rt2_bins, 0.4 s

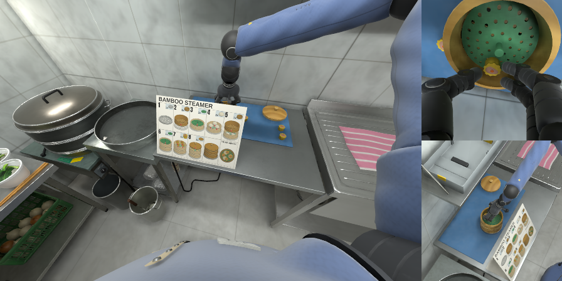R 836 -140 132, 38 -6 -92, 10 99 -3, 33, tips 0 -28 177, 15 27 178, -15 27 178. Base. Camera 136 -9 619, 66 -3 -75, -5 -100 0

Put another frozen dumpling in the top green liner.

0 123 130 191 122 137 149 201 128 128 128 128 128 128 128 128 128 128 128 128
